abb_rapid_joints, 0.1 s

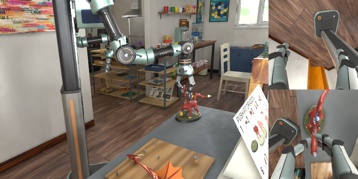R joints 15 7 84 6 -96 47, 509 -285 962, 4 -1 -100, 67 -74 4, 7, tips 0 -12 144, 12 12 146, -12 13 146. L joints -44 9 141 9 -110 89, 135 249 1006, -23 -1 -97, -15 -99 5, 126, tips 0 75 145, 12 -74 147, -12 -74 147. Torso joints 928. Base. Camera -5 -1337 1323, 20 94 -29, 97 -22 -3
T_ROB_R: MoveAbsJ [14.8,6.8,84.2,6.2,-96.4,47.2], vmax, fine, tool0;
T_ROB_R: g_MoveTo 7.5;
T_ROB_R: Set_thumb [0.0,-12.2,144.3];
T_ROB_R: Set_index [11.5,11.8,145.7];
T_ROB_R: Set_middle [-11.5,13.0,145.6];
T_ROB_L: MoveAbsJ [-43.7,8.8,140.7,8.8,-109.8,88.7], vmax, fine, tool0;
T_ROB_L: g_MoveTo 126.1;
T_ROB_L: Set_thumb [0.0,75.1,145.5];
T_ROB_L: Set_index [11.5,-74.0,146.6];
T_ROB_L: Set_middle [-11.5,-74.0,146.6];
Set_torso [927.9];
Set_base [0.0,0.0,0.0];

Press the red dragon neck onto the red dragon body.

T_ROB_R: MoveAbsJ [12.1,6.5,84.4,5.5,-90.8,47.3], vmax, fine, tool0;
T_ROB_R: g_MoveTo 0.0;
T_ROB_R: Set_thumb [0.0,4.9,136.2];
T_ROB_R: Set_index [11.5,-2.9,139.0];
T_ROB_R: Set_middle [-11.5,-1.4,139.6];
T_ROB_L: Set_index [11.5,-74.1,146.5];
T_ROB_L: Set_middle [-11.5,-74.1,146.5];
